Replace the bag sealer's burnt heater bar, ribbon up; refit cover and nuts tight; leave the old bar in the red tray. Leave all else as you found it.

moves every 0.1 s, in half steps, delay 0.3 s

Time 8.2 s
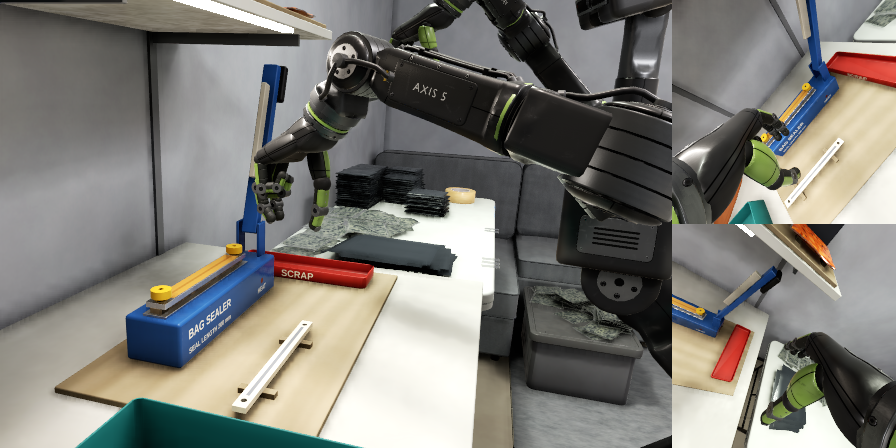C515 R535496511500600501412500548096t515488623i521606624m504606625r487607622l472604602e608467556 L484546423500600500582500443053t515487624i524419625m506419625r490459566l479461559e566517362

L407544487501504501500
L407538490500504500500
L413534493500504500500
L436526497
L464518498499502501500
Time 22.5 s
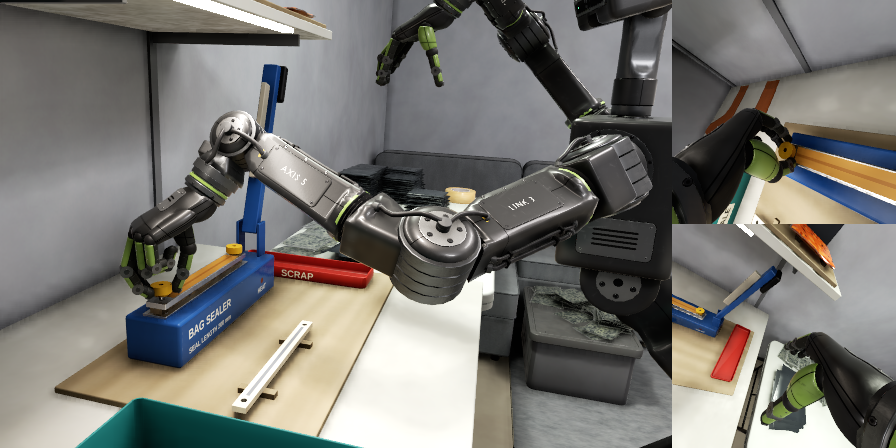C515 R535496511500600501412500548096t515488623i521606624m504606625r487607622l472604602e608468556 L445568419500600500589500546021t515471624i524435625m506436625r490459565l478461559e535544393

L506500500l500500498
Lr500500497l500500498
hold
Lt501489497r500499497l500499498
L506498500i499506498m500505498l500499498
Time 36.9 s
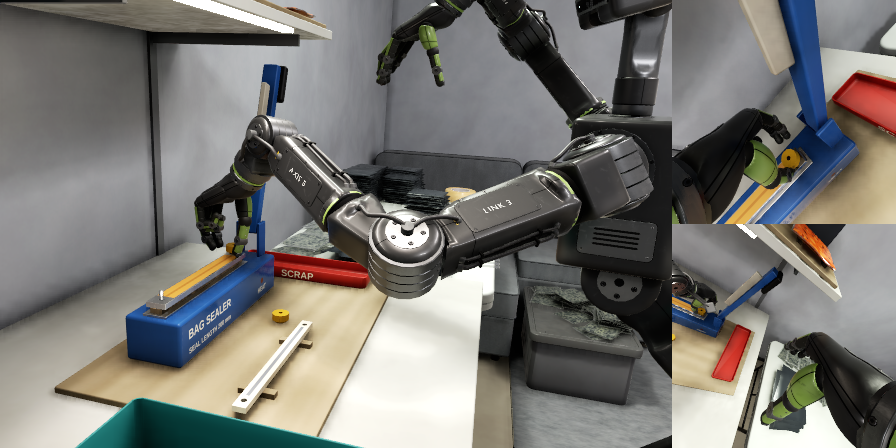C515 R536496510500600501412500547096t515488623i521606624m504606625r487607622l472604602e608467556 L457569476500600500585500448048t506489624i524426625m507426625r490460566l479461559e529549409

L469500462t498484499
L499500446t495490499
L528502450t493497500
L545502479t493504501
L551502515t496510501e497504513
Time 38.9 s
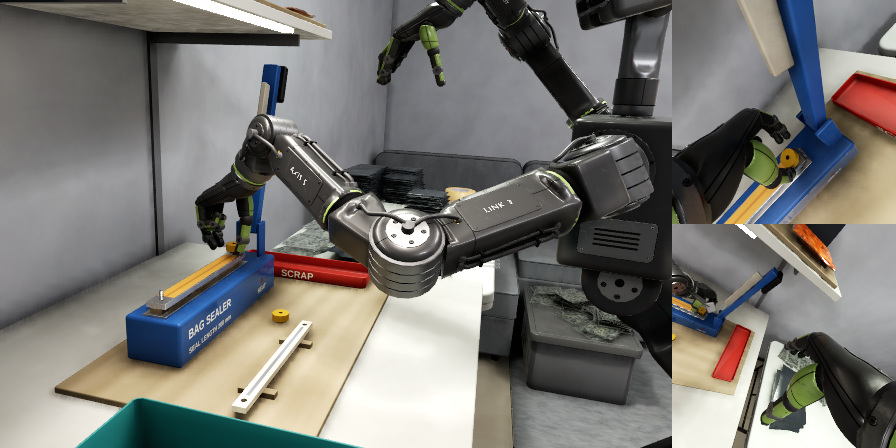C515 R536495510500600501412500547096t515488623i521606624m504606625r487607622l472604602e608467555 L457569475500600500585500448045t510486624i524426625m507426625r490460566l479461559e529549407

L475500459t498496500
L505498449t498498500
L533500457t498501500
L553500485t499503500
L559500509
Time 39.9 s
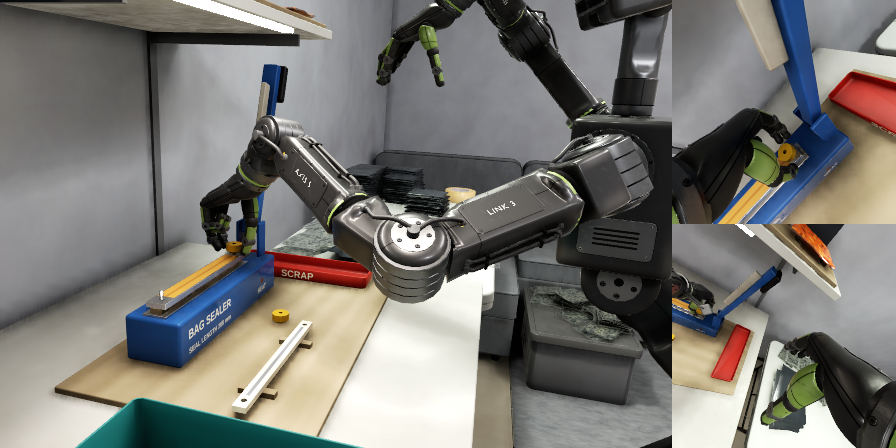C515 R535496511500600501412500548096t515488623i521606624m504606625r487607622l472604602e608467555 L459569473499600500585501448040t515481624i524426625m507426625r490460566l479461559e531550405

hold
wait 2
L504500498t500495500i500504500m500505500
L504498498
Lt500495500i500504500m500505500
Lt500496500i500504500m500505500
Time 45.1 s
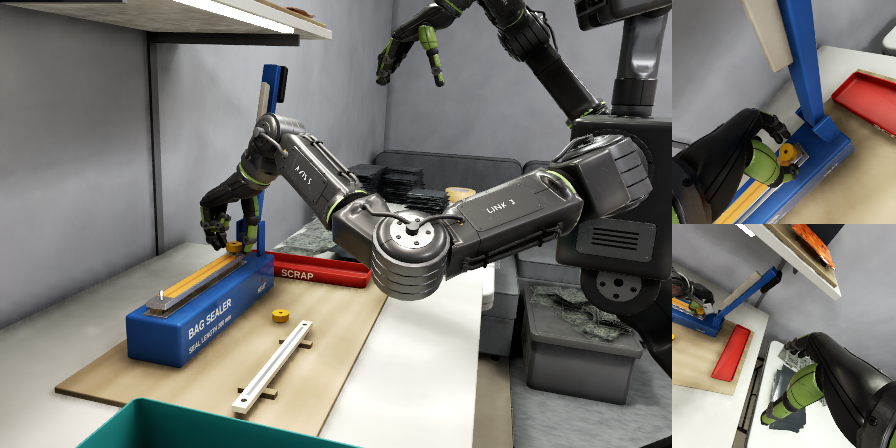C515 R535496511500600501412500548096t515488623i521606624m504606625r487607622l472604602e608467555 L458569473500600500585500448041t515481624i524425626m506426625r490459566l479461559e530549406

L460500521t500491500
L457500494t500483499
L467500468t498473499
L491504452t494468498
L518508449t491469497
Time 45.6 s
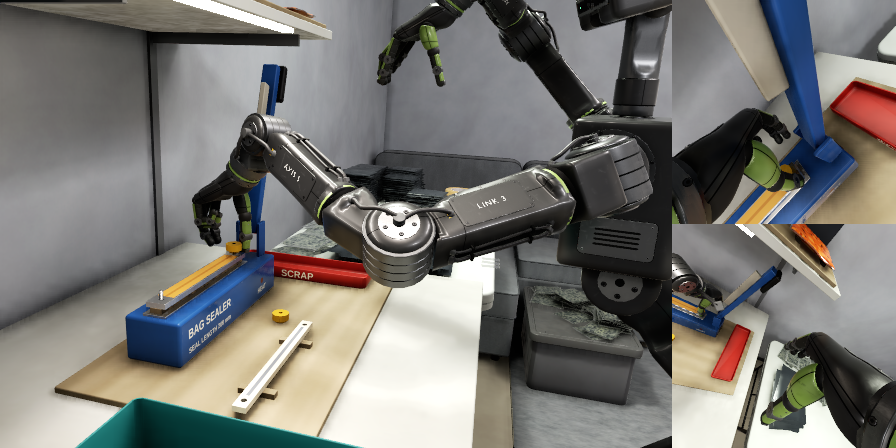C515 R536495511500600501412500547096t515488623i521606624m504606625r487607622l472604602e608468555 L452569480501600500585499447062t519502624i524425626m506426625r490459566l479461559e527547415

L535506475t489475496
L542506507t488483497
L526502531t489486497
L504494544
L479494542
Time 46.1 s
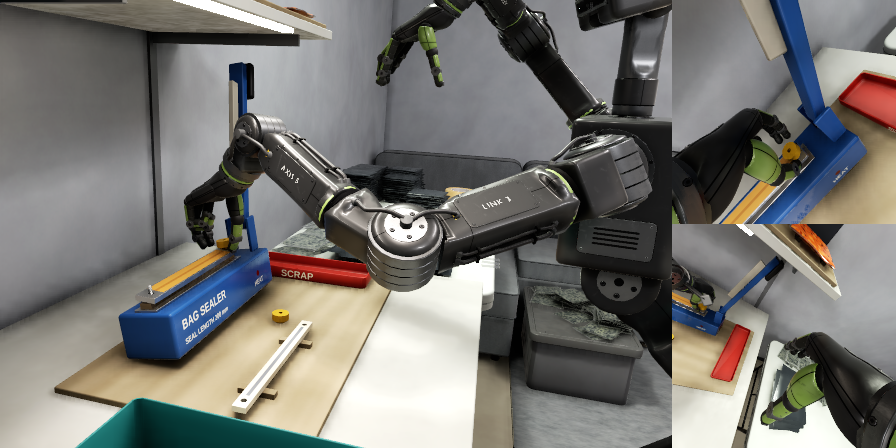C515 R535496511500600501412500548096t515488623i521606624m504606625r487607622l472604602e608468555 L455569473501600500585499447038t518478624i524425626m506426625r490459566l479461559e529549407

L459494531t506481497
L458494503t510474497
L470500476t512471497
L499508459t512473496e499494499
L527514457t509479496
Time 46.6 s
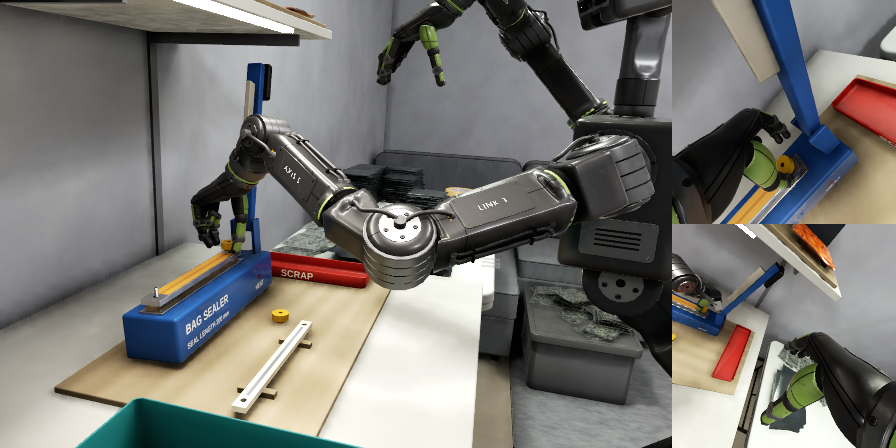C515 R536495510500600501412500547096t515488623i521606624m504606625r487607622l472604602e608468555 L453569478500600500585499448050t503490624i524425626m506426625r490459566l479461559e527548414

L550512477t506492498
L562506499t503501500i499505499m500502500
L546504506t501505501
L520498504t500503501
Lt500499500i500499500
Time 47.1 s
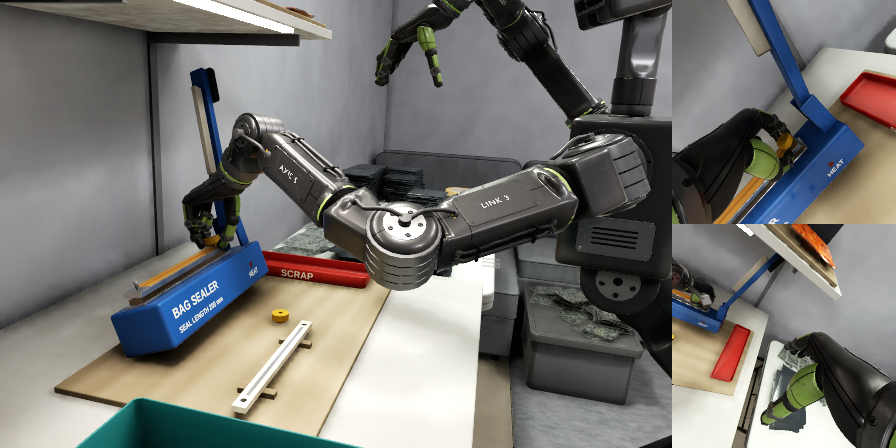C515 R535496511500600501412500548096t515488623i521606624m504606625r487607622l472604602e608467555 L455569472500600500585500447024t518464621i524424626m506425625r490459566l479461559e530548405

L504502501t498508502
Lt497508501
Lt497508501
hold
hold
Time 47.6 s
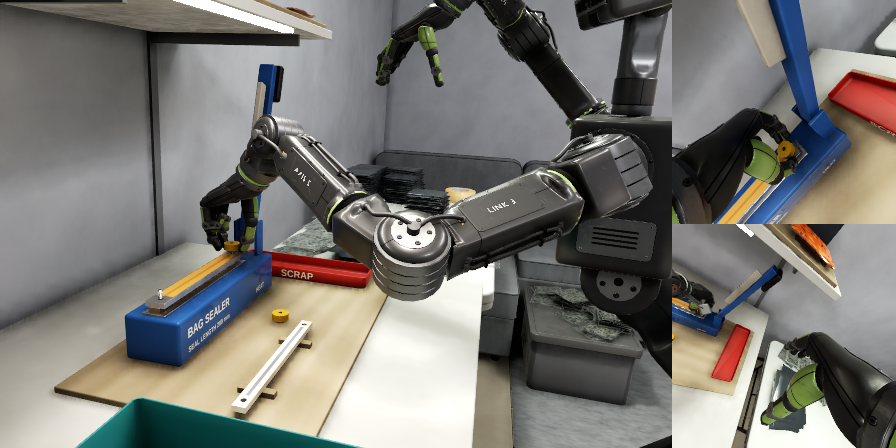C515 R535496511500600500412500548096t515488623i521606624m504606625r487607622l472604602e608467555 L459569473500600500585500447034t517475624i524426625m506426625r490459566l479461559e531549404

L501498501t500495500i500504500m500505500
hold
L501498501t500495500i500504500m500505500
Lt500496500i500504500m500505500
Lt500496500i500504500m500505500
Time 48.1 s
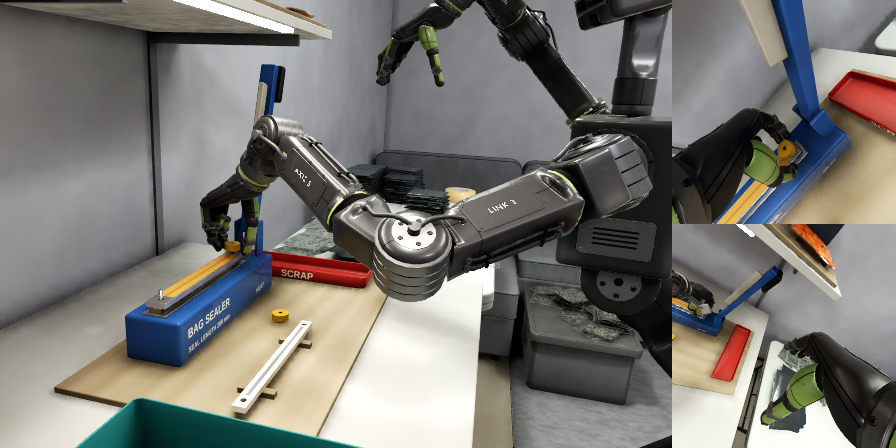C515 R535496511500600501412500548096t515488623i521606624m504606625r487607622l472604602e608467555 L459569472500600500585500447035t515478624i524427625m506429625r490459566l479461559e530548404

L506500500500492500500t500496500i500504500m500505500
L506500500500454500500t500496500i500504500m500505500
L504500501500422500500t500499500i500504500m500501500
L504496501501442501500i500499500m500501499
L504492501t502492498i499501499m500504498r500500499l500500499
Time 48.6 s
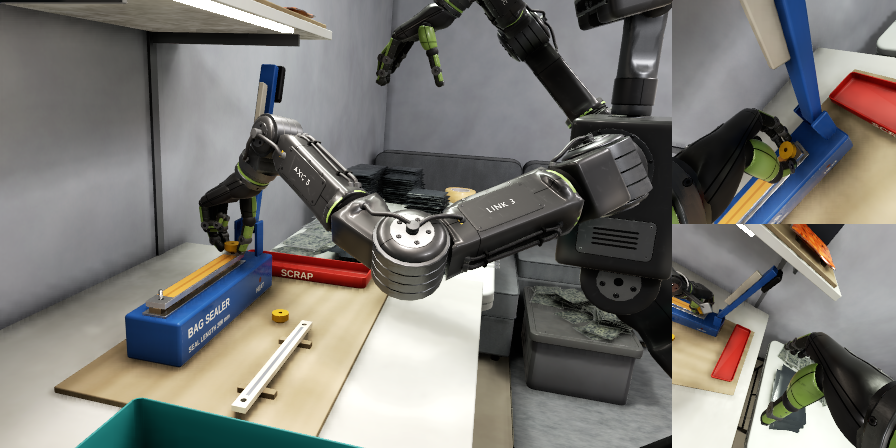C515 R535496511500600501412500548096t515488623i521606624m504606625r487607622l472604602e608467555 L459569472500600500589500453023t515472624i524434625m506436625r490459566l479461559e530549406

L504488498t503485496i499504499m500507497r500500497l500500497
L504486498t503481494i499507498m499508497
L504486501t503483495r500500497l501500497
Lt502483495i499508498m499508497r500500497l501499498
Lm500508497l501499498
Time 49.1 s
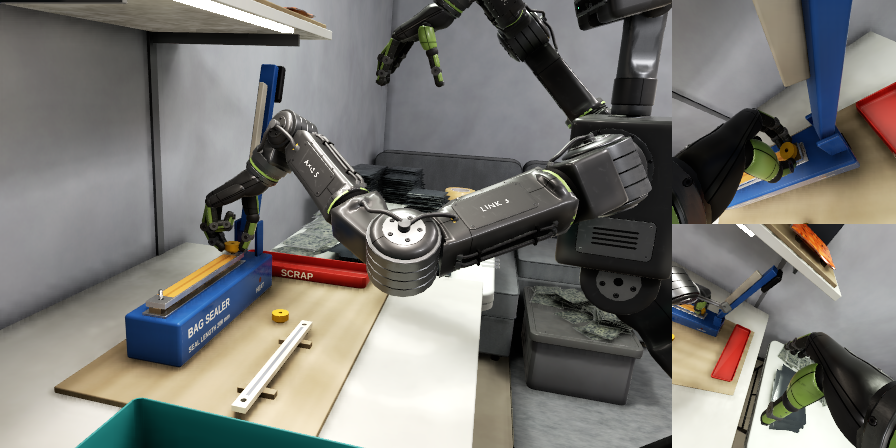C515 R535496511500600501412500548096t515488623i521606624m504606625r487607622l472604602e608467555 L459568472500600500599500485021t514472624i523435625m507437625r490459565l479461558e529549409

Lr500500497l500500498
Lt503483495i499507498l500500498
Lr500500497l500500498
L504492501
L504498501
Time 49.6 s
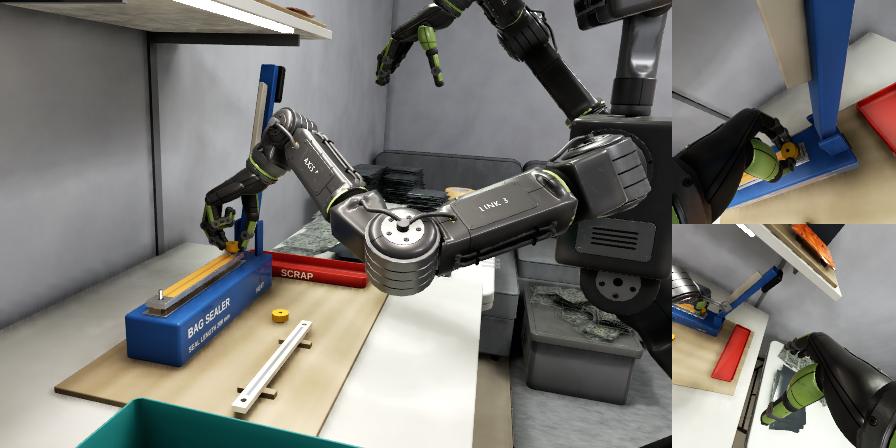C515 R535496511500600501412500548096t515488623i521606624m504606625r487607622l472604602e608467555 L459567472500600500599500485019t514471624i524436625m506438625r491460560l479460554e529549409

L504502501r499499498l500499499
L504506501
L504508501
L504508501m500507497r500498499l500499499
hold
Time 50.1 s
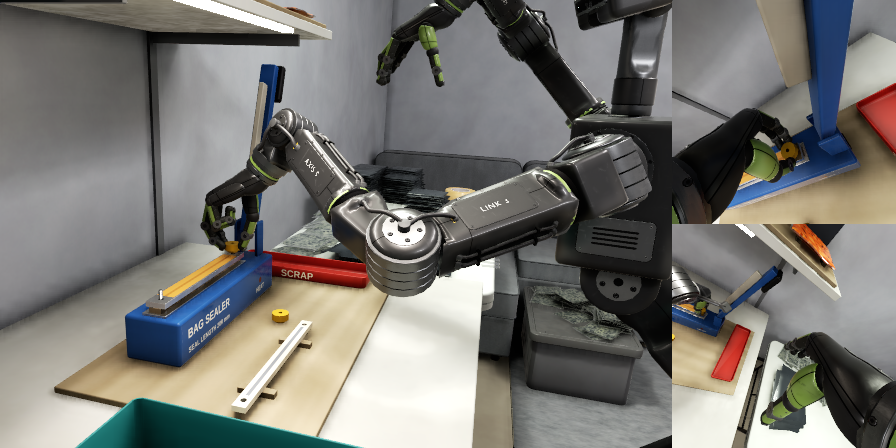C515 R536496511500600501412500548096t515488623i521606624m504606625r487607622l472604602e608467556 L459568472499600500599501485019t514471624i524436625m506438625r490459557l479459552e529549409

hold
Lt502491498i499503499m500503499
Lt500499500i500500501m499500500r500501500
Lt500502500i500498500m500498500
Lt500504500i500496500m500496500
Lt501509500i500490500m501488500r500501502l500501501
Lt501509500i500492500r500501504l500501503
Lt501505500l500501503
Lm500498500r500501506l501502506
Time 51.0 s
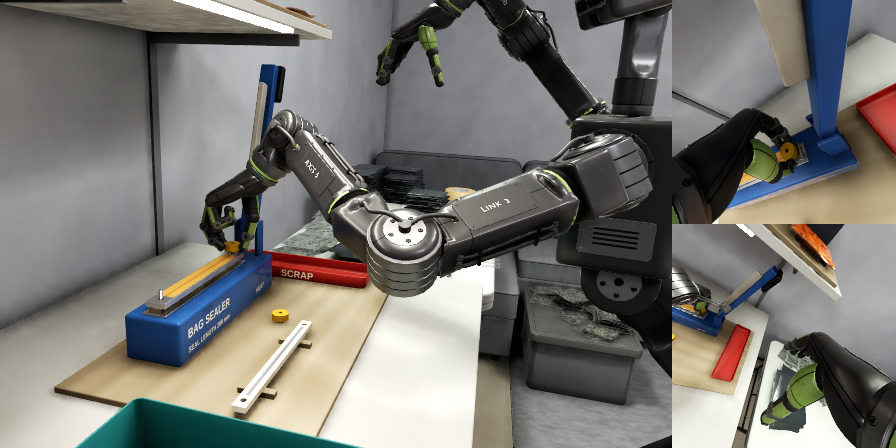C515 R535496511500600501412500548096t515488623i521606624m504606625r487607622l472604602e608467555 L459569473499600500599501485026t514475625i523433625m506435625r490458556l478458551e529549409

Lt500499500l500501504
Lr500500504l500500503
Lr500500502l500500502
Lr500500502
hold
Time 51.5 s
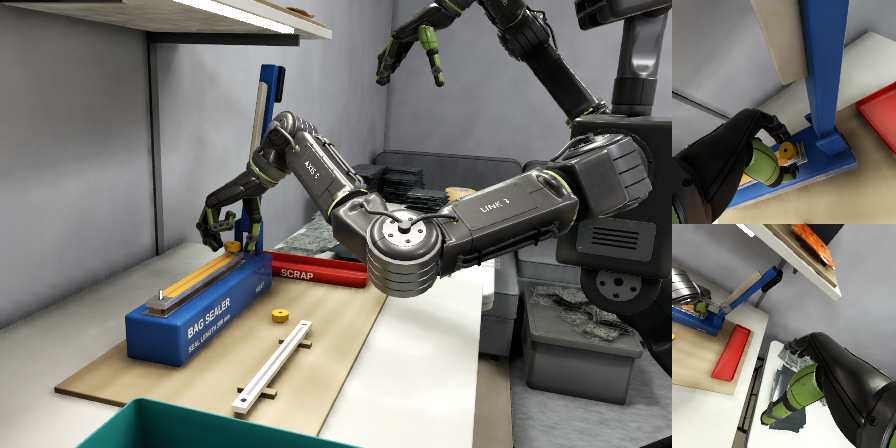C515 R535496511500600501412500548096t515488623i521606624m504606625r487607622l472604602e608467555 L459569473499600500599501485040t515481625i523426625m506425625r490460563l478461557e529549409

Ll501500501
hold
L504500501500522500500
L504500501500566500500
L500500500500572500500
L490502505501536501500
L488502519501508501500
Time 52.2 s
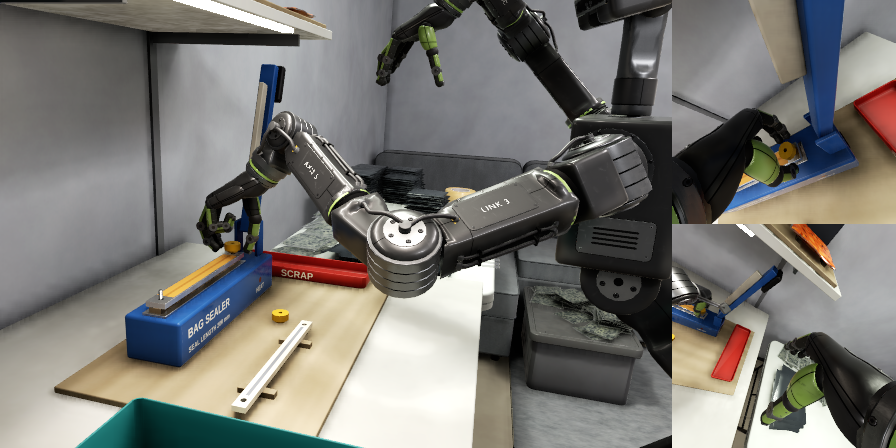C515 R535496511500600501412500548096t515488623i521606624m504606625r487607622l472604602e608467555 L459569473500600500596500471040t515481625i523426625m506425625r490460566l479461559e530549406

L494502537
L487500542
L468500533t503493499
L458500505t500490499
L464502471500500500500t497493499
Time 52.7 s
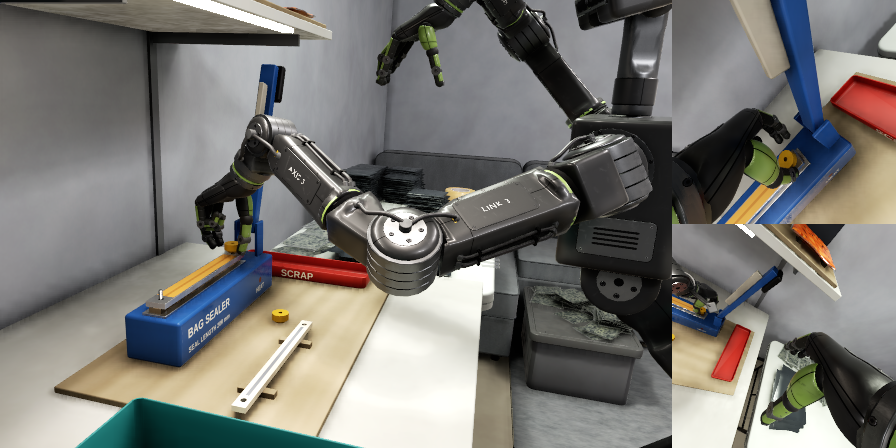C515 R536496511500600501412500547096t515488623i521606624m504606625r487607622l472604602e608467555 L456569478500600500585500448048t513488625i523426625m506425625r490460566l479461559e528548412

L490500451
L521500446t498500500
L541498469t499502500
L547498504t499503500e500504506
L539500532t500503500
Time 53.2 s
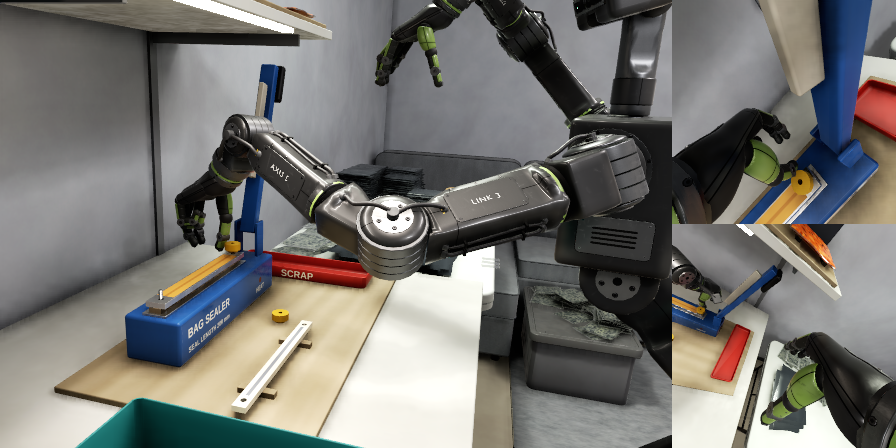C515 R535496511500600501412500548096t515488623i521606624m504606625r487607622l472604602e608467555 L448569474500600500585500447036t515476624i523426625m506425625r490460566l479461559e528547411

L520500544t503502501
L494500543t504497501
L468502530t503492500
L458502503t500492499
L464500471t497495499
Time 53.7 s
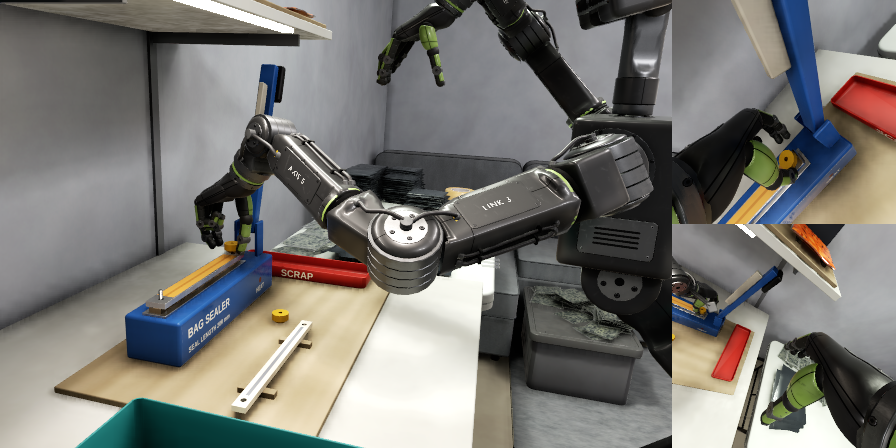C515 R536496511500600501412500547096t515488623i521606624m504606625r487607622l472604602e608467556 L456569478500600500585500447046t515487625i523426625m506425625r490460566l479461559e528548412

L489500453t496498500
L519500448t496502500
L545500467t498504501
L558498498t499504500
L550500512t500503500
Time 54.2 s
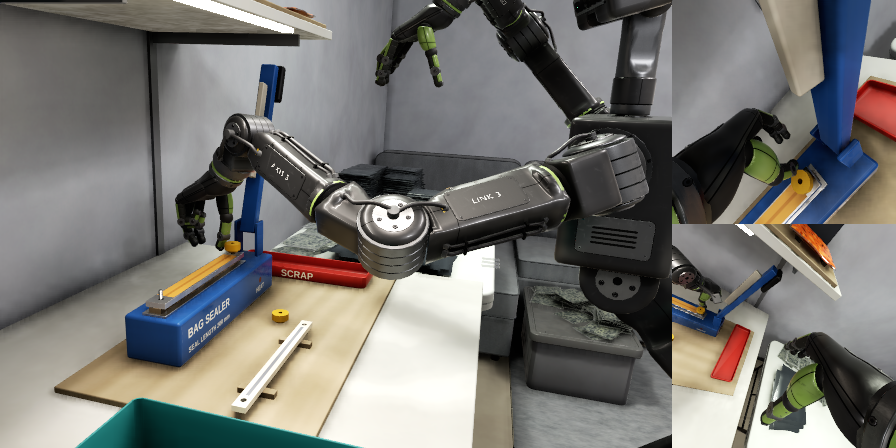C515 R535496511500600501412500548096t515488623i521606624m504606625r487607622l472604602e608467555 L448569475500600500585500448035t515476624i523426625m506425625r490460566l479461559e528547411

L529500507t501501500
L513500498
hold
hold
hold
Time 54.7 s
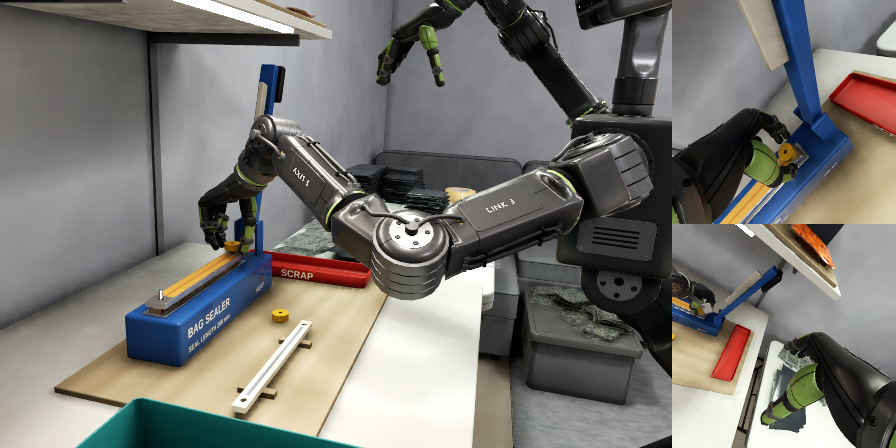C515 R535496511500600501412500548096t515488623i521606624m504606625r487607622l472604602e608467555 L458569473500600500585500448040t514481624i523426625m506425625r490460566l479461559e530549405

hold
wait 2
Lt501495500i500504500m500505500
L504498501
Lt500495500i500504500m500505500
Lt500496500i500504500m500505500
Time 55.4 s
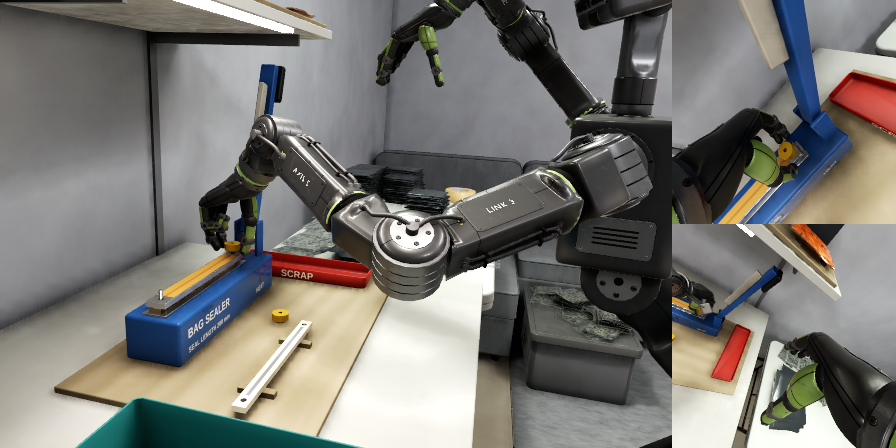C515 R535496511500600501412500548096t515488623i521606624m504606625r487607622l472604602e608467555 L459569473500600500585500448040t514481624i523426625m506425625r490460566l479461559e530549405

L504500498t500496500i500504500m500505500
L504500498500492500500t500496500i500504500m500505500
L504500498500456500500t500496500i500504500m500505500
L504500501500424500500t500501500i500504500m500505500
L504496501501442501500t500498500i500499500m500501500
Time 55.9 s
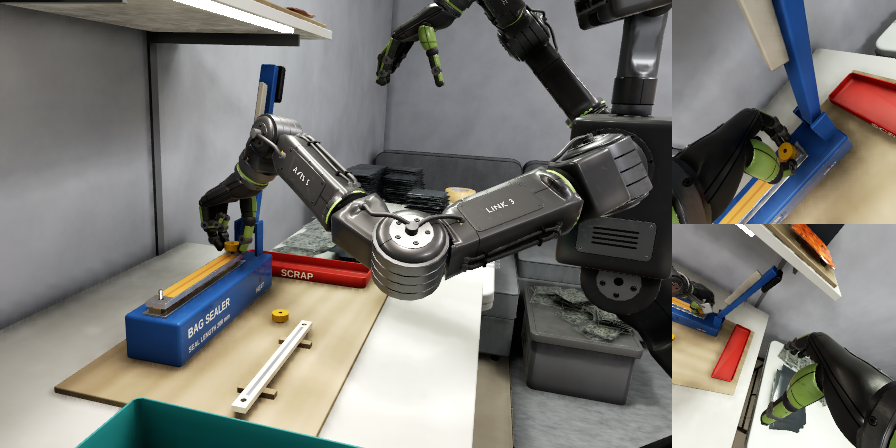C515 R535496511500600501412500548096t515488623i521606624m504606625r487607622l472604602e608467555 L458569473500600500586500448025t515473624i523433625m506434625r490460566l479461559e530549405

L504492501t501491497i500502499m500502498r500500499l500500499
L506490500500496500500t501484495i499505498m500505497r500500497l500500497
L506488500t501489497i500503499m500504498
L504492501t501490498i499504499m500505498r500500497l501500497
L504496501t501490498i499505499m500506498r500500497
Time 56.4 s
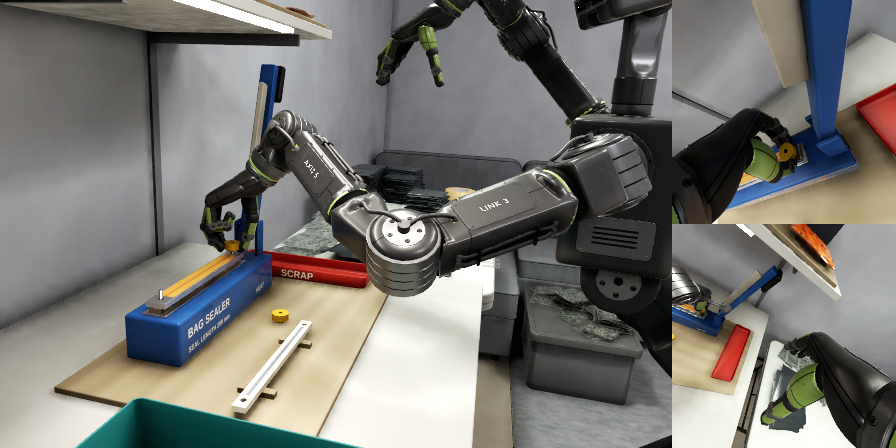C515 R535496511500600501412500548096t515488623i521606624m504606625r487607622l472604602e608467555 L458568473499600500599501485021t515472624i524435625m506436625r490460565l479461559e529549409

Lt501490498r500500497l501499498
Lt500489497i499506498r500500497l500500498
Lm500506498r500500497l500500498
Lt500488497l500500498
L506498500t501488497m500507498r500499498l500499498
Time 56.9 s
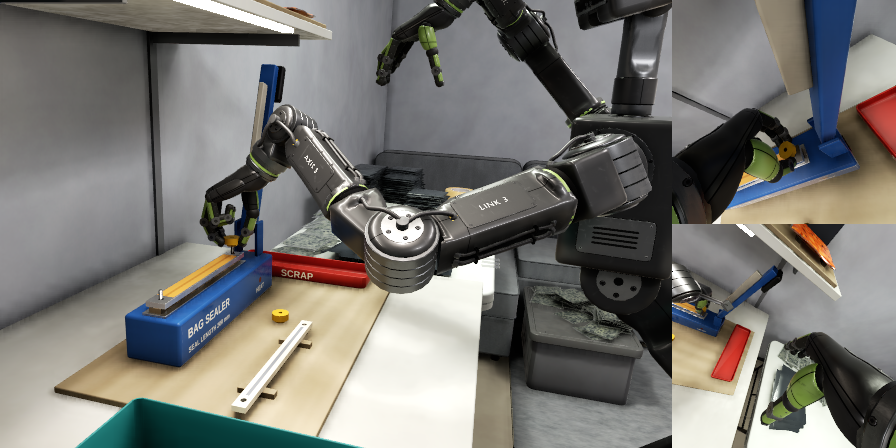C515 R535496511500600501412500548096t515488623i521606624m504606625r487607622l472604602e608467555 L458566473500600500599500485020t516471624i524435625m506436625r491460560l479460555e528548410

L508488499500502500500t501487497i499506499
L517476496t501487496r499499499l500499499
L549480487500504500500m499507497r499499499l500499499e498492496
L581492484i499507498
L596508494501504499500t501486496m500508497r500498499
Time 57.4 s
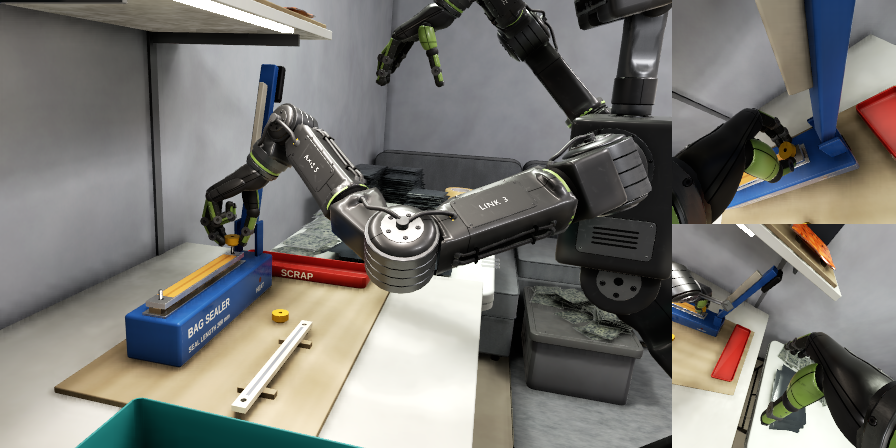C515 R535496511500600501412500548096t515488623i521606624m504606625r487607622l472604602e608467555 L459565473500600500599500484020t515471624i524435625m506436625r491459557l479459552e528548409

L596520518501508499500t501485496i499508498m500508497
L585534543501510499500
L570546559500510497500
L554566556500508497500
L541580541499506499500
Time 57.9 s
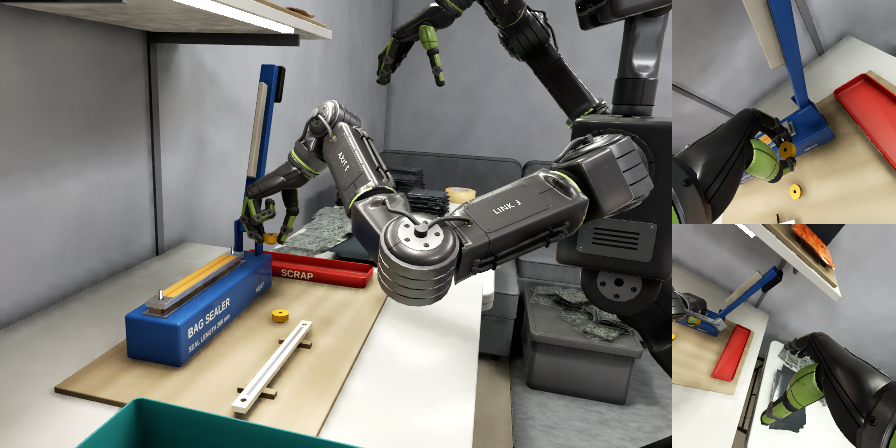C515 R536496511500600501412500547096t515488623i521606624m504606625r487607622l472604602e608467555 L480566473499600500598501479019t515470624i524436625m506437625r490457556l478458551e533551401

L524586521500504500500
L510580506
L506558500
L503534500
L503516500
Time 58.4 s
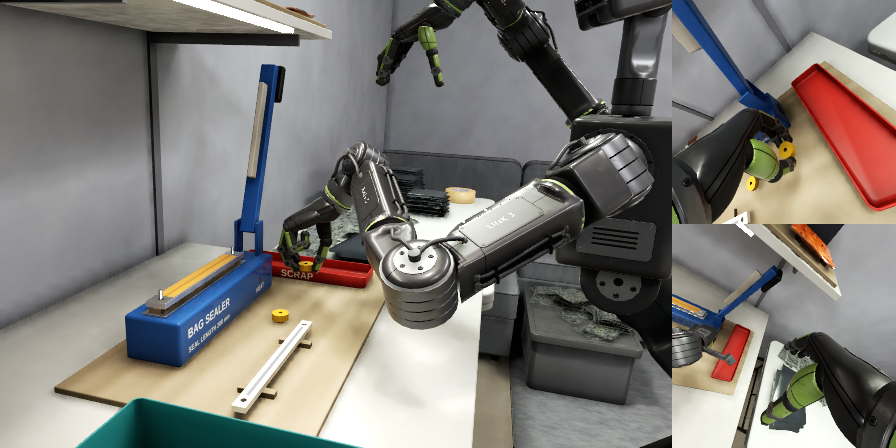C515 R535496511500600501412500548096t515488623i521606624m504606625r487607622l472604602e608467555 L491585484500600500596500473019t515470624i524436625m506437625r490457556l478458551e536561403

L504504501500502500500
hold
L504502498500500500500
Lt502489497i498506498m500506497
Lt500496499i499502499m500502499
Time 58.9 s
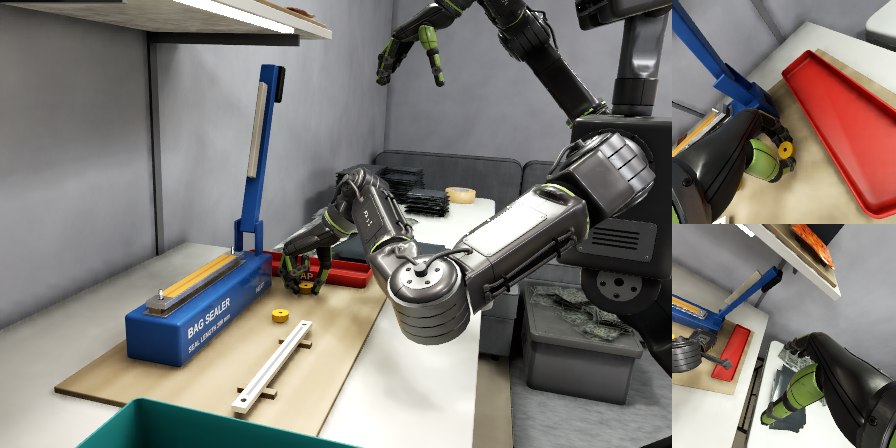C515 R536496511500600501412500548096t515488623i521606624m504606625r487607622l472604602e608467555 L491592484500600500596500473019t515470624i524436625m506437625r490457556l478458551e537562403

L503500500t500501500i500499500m500499500
Lt500503500i501497500m500497500
Lt500505500i500496500m500495500
Lt500518500i500483500m500482500r500500503l500500503
L506498500t500522500m500483500r500501504l500501503
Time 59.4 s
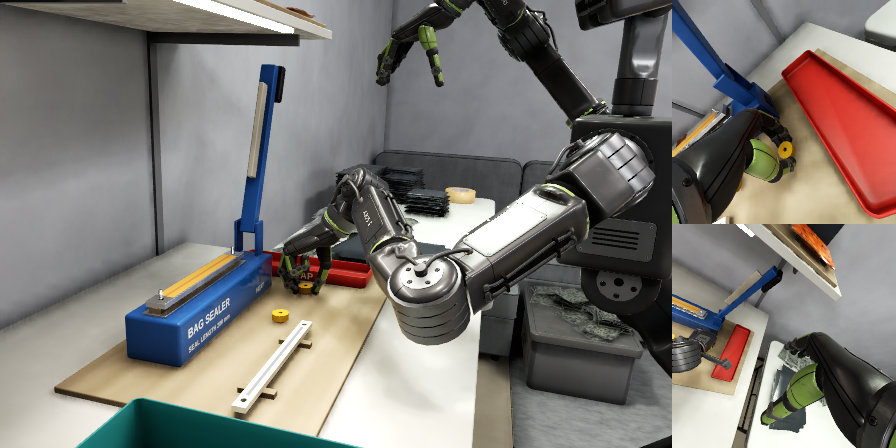C515 R535496511500600501412500548096t515488623i521606624m504606625r487607622l472604602e608467555 L491592484500600500596500473022t515471624i524434625m506435625r490457556l478458551e537562403

L504486498t500520499i500490500m501487500r500502507l501502506
L503470500t500505500i499498500m501496500l500501503
L501448499t500497500m501500500r500499503l500500503e479480527
L497430495m500502500r500500502l500500502e475472526
L486418482t500497500r500500502
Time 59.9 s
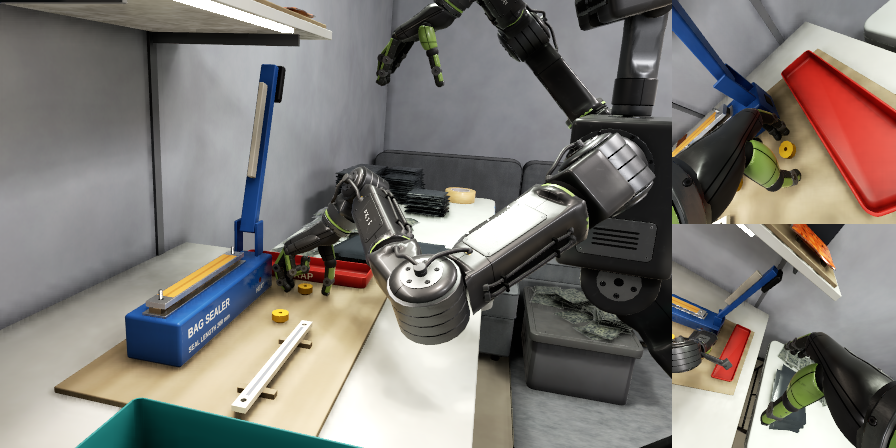C515 R535496511500600501412500548096t515488623i521606624m504606625r487607622l472604602e608467555 L491590484500600500596500473060t515492624i524418625m506417625r490459561l478460555e537562403

L472416468
L454432452r500501501l500500501
L442454438r500501501
L435476429
L430490425l501501501
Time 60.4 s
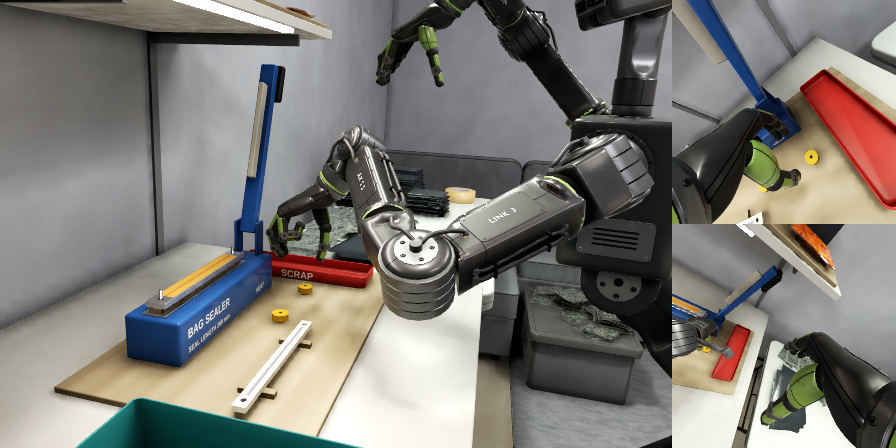C515 R535496511500600501412500548096t515488623i521606624m504606625r487607622l472604602e608467555 L486570479500600500596500473057t515489624i523418625m506418625r490459565l478460558e533551402

L429498426
L429500426
L433500428
L439502433
L456502450
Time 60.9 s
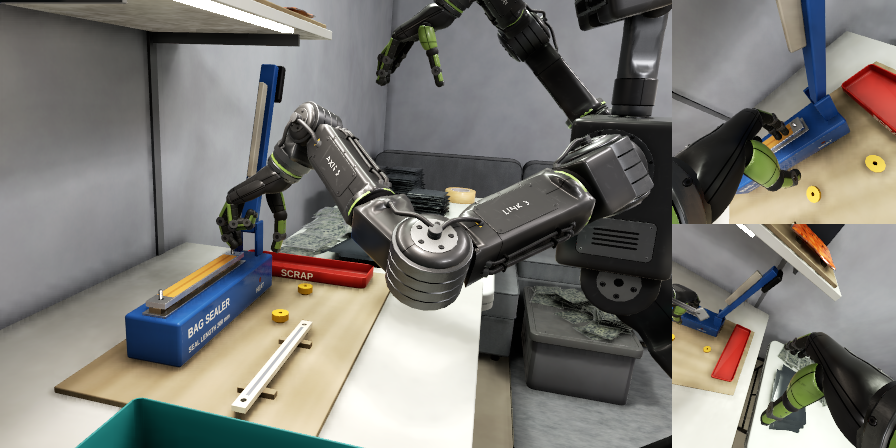C515 R535496511500600501412500548096t515488623i521606624m504606625r487607622l472604602e608467555 L466565460501600500596499472057t515489624i523418625m506418625r490460566l479461560e535547394

L475500470
L491498486
L500500494
hold
hold
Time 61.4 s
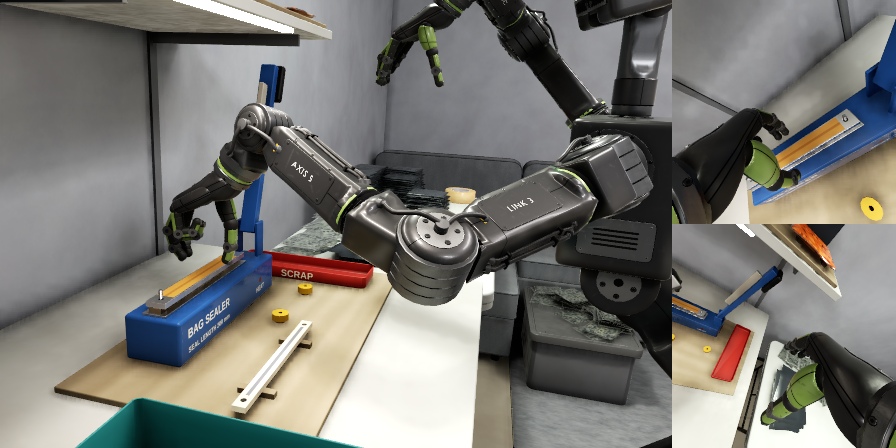C515 R535496511500600501412500548096t515488623i521606624m504606625r487607622l472604602e608468555 L452565446501600500596499473057t515489624i523418625m506418625r490460566l479461560e535545393

hold
L503510500501498501500t500494500i500505500m500505500
L503520500501496501500
L503526500i500505500m500505500e486508528
L503528500t500496500i500505500m500505500
L504526498t500496500i500505500m500505500
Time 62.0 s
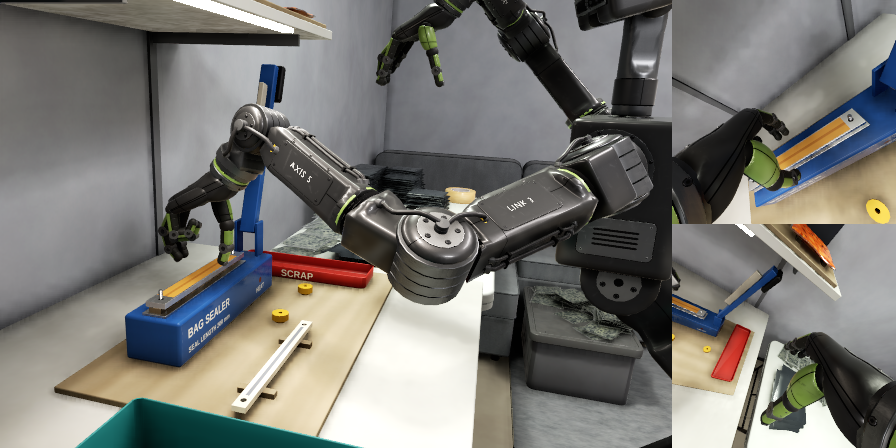C515 R535496511500600501412500548096t515488623i521606624m504606625r487607622l472604602e608467555 L452566446500600500596500473051t515486624i523420626m506420625r490460566l479461560e535546393

L506522500i500505500m500505500
L504514498t500496500i500505500m500505500
L504508498i500505500m500505500
L504504498t500496500i500505500m500505500
Lt500496500i500505500m500505500
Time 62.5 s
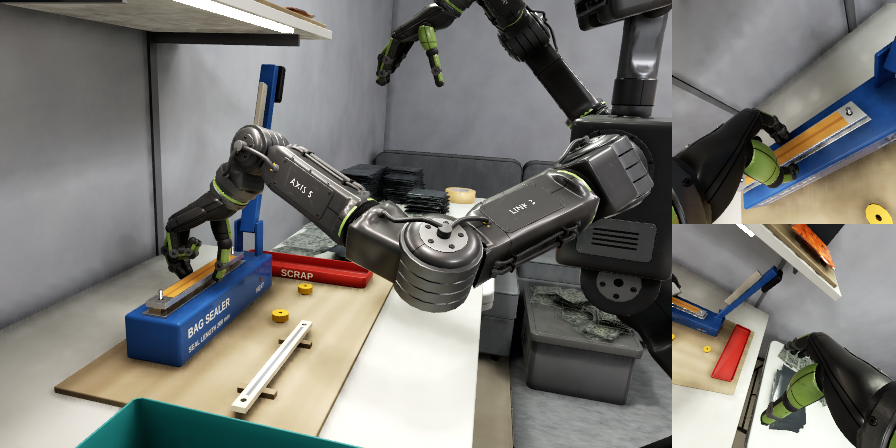C515 R535496511500600501412500548096t515488623i521606624m504606625r487607622l472604602e608468555 L451573446500600500597500474037t515481624i523428626m506428625r490460566l479461560e536547392

Lt500496500i500505500m500505500
L506500500t500496501i500501500m500500499
Lt500494499i500504499m500504498r500500499l500500499
Lt501486496i499508497m500508496r500500497l500500497
L506498500t502479493i498512496m499512496
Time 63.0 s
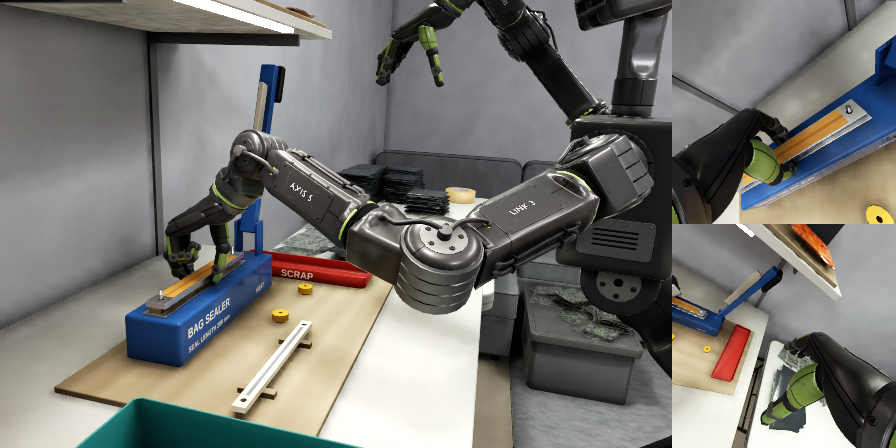C515 R535496511500600501412500548096t515488623i521606624m504606625r487607622l472604602e608468555 L451574446500600500597500474027t515476625i524434626m506433625r490460566l479461560e536547392

L506492500t502480494m499511496r500500497l501500497
L504484498t502480494i499512496m499512496r500500497l501499497
L504478498i499512497r500500497
L507474498m500511496r500500497l500500498
L506474500r500500497l500500498
L506482500
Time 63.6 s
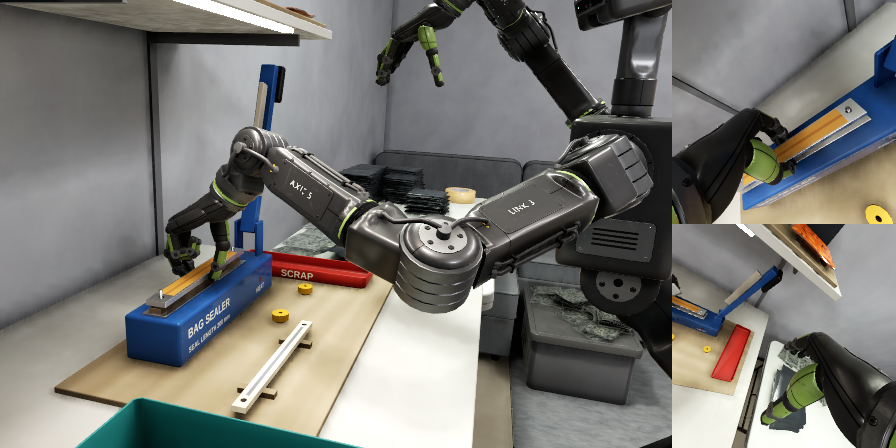C515 R535496511500600501412500548096t515488623i521606624m504606625r487607622l472604602e608468555 L451572446500600500597500474024t515475624i524435625m506435625r490460561l479460555e536546392

L504492498
Lt502479494r499499498l500499499
hold
L506500500
Lr500498499l500499499
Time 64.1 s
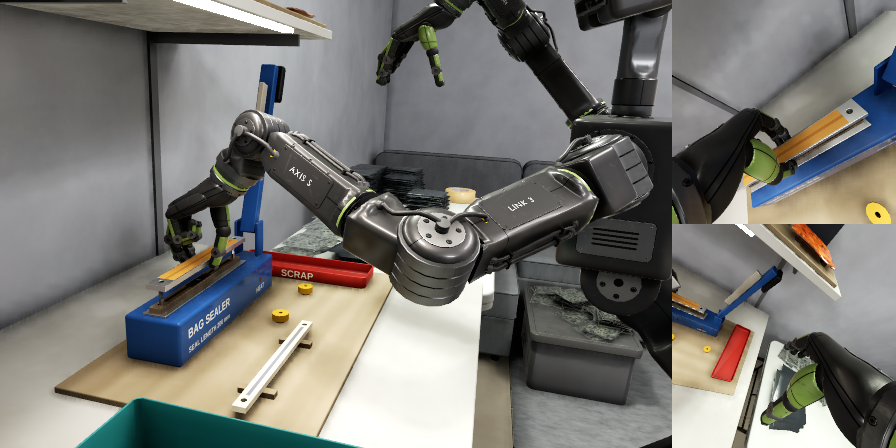C515 R535496511500600501412500548096t515488623i521606624m504606625r487607622l472604602e608468555 L451567446500600500597500474025t515475624i524436626m507435625r491460558l479460553e535545393

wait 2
L519500503
L535500509
L558498516499498501500
L579500522
L591500527
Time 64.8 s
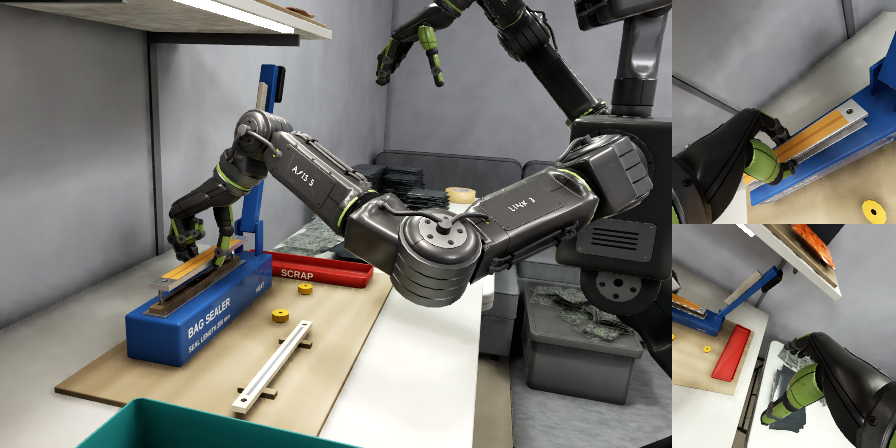C515 R535496511500600501412500548096t515488623i521606624m504606625r487607622l472604602e608468555 L455567447500600500597500474025t515475624i524436626m507435625r490458556l478458551e536545391

L594502530
L590508537
L579522540500500500500
L550550537
L522576530
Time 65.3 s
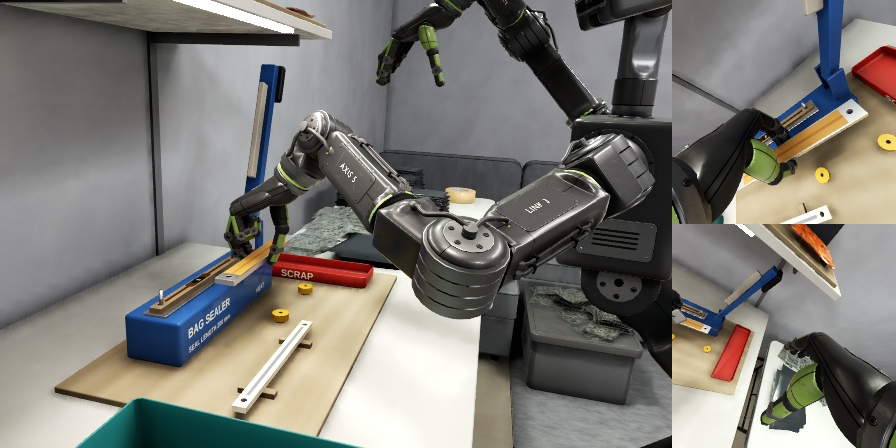C515 R536496511500600501412500548096t515488623i521606624m504606625r487607622l472604602e608468555 L477568455499600499597501475025t515475624i524436626m507435625r490458556l478458551e542546384

L508582515
L504574504e498532520
L504552498500500500500e496524520
L503530497e491520522
L504514498
